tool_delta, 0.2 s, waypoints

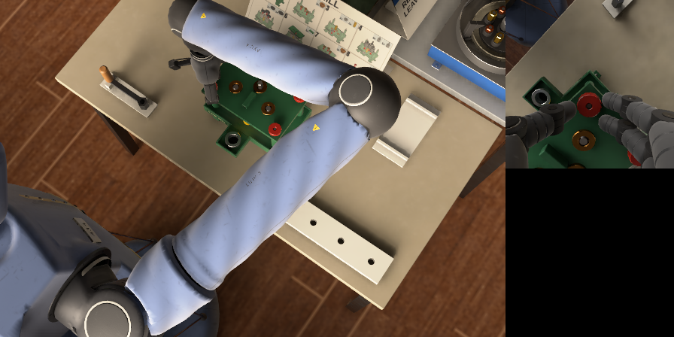R -180 1520 661, -1 100 0, -12 0 99, 29, tips 0 -28 175, 15 24 178, -15 23 177. Base. Camera 2509, -5 96 28, 100 5 0

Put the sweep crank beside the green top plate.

R503503470500500494503t500500501i500503500m500504501 B500500500
